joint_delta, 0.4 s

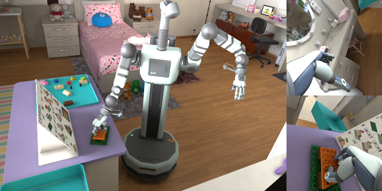R joints 124 -8 -9 104 13 9 40, 549 -291 812, 3 -1 -100, 80 -60 3, 16, tips 14 19 90, 14 59 90, 6 37 52, -8 36 47. L joints 154 3 -86 121 -71 -20 -37, 321 461 1040, 0 0 -100, -100 0 0, 81, tips 13 10 103, 18 -89 104, 3 -90 105, -11 -90 102. Torso joints 662. Base. Camera 1481 18 1688, -84 -7 -53, -12 99 6

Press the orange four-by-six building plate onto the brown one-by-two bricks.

R509492503511507502505501t500499500i500500500m500500500r500500500 L503502498498499497500500 B500500500
